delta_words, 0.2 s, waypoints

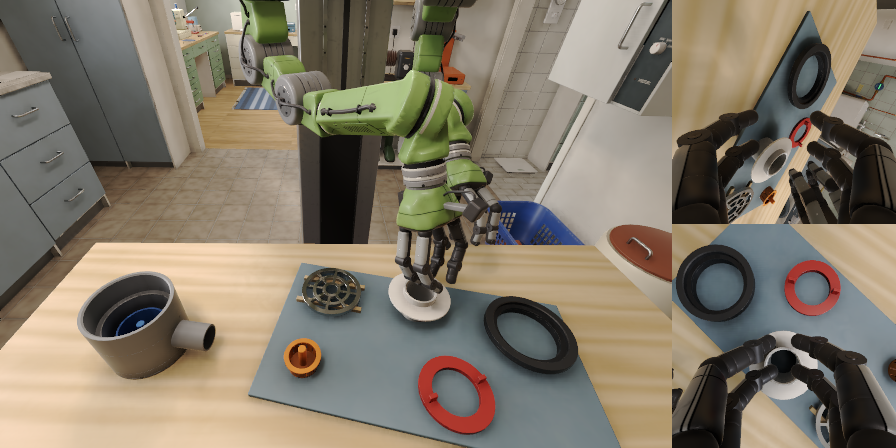R 166 355 327, 22 92 -33, -82 -1 -57, 15, tips 18 -15 146, 18 15 147, -18 15 147, -18 -15 147. L 258 366 431, 12 69 -72, 36 -70 -61, 52, tips 19 34 146, 18 -34 146, -18 -35 146, -18 34 146. Base. Camera 468, 2 61 79, 100 -3 0

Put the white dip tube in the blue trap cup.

R right 3 ccw 1 open 1i500501500m500500499r500500500 L right 3 ccw 1 open 1t500500500i500500500m500500500r500501500 B500500500
